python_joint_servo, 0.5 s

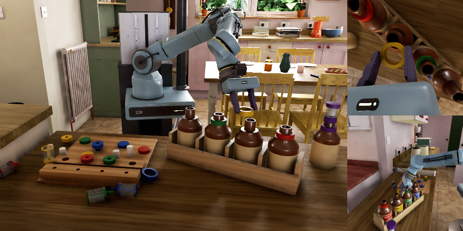R joints -59 62 -74 88 -80 -58 -30, 693 229 194, 55 12 -83, 22 -98 1, 46. Torso joints 468. Base. Camera 1453 -63 464, -93 13 -35, 13 99 1
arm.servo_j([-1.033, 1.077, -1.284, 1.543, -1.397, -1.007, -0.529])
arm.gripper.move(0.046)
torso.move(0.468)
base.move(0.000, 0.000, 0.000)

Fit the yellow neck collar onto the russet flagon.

arm.servo_j([-0.966, 1.123, -1.260, 1.420, -1.410, -1.018, -0.459])
arm.gripper.move(0.043)
